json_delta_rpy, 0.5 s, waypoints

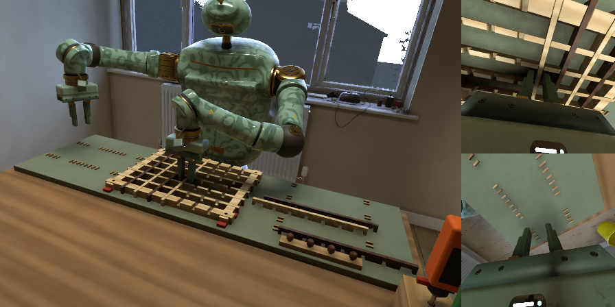R 480 -359 905, 0 0 -100, 93 -36 0, 30. L 515 52 820, 1 0 -100, 0 -100 0, 19. Base. Camera 1196 416 1231, -87 -30 -39, -36 93 8

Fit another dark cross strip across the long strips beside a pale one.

{"right": {"position": {"x": 0.0, "y": 0.0, "z": -0.2}}, "left": {"position": {"x": -3.8, "y": 63.7, "z": 32.1}, "rotation": {"roll": 0.0, "pitch": 0.2, "yaw": 16.0}, "grip": 0.11}, "base": {"forward": 0.0, "left": 0.1, "turn_left": 0.0}}
